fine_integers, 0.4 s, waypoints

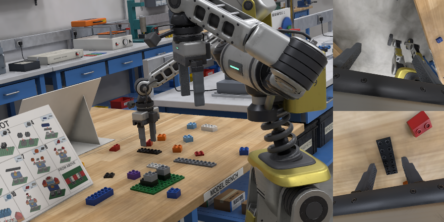R 289 -550 46, 0 0 -100, -72 -70 0, 54. L 311 290 380, 0 0 -100, 0 -100 0, 110. Base. Camera 594 1448 628, -18 -96 -23, -97 21 -8
28905,-55017,4618,28930,-12226,7,5441,31059,29002,38009,31414,21,-3,11000,0,0,0

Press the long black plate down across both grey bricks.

28870,-55061,4210,28905,-12222,23,4841,31057,29005,38003,31416,21,-7,11000,0,-1,-2
